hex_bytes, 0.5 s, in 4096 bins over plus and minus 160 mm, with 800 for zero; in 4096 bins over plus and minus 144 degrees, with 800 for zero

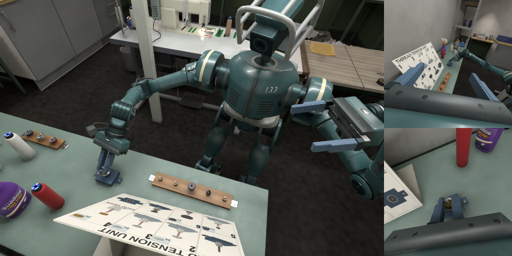R -293 598 350, -34 71 -62, -88 0 48, 16. L 259 309 292, -98 20 1, 2 7 100, 110. Base. Camera 1509, 2 74 67, 100 -2 0

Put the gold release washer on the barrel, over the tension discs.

7FB7FF8057FE8077FEB6D800800800800800800000800800800
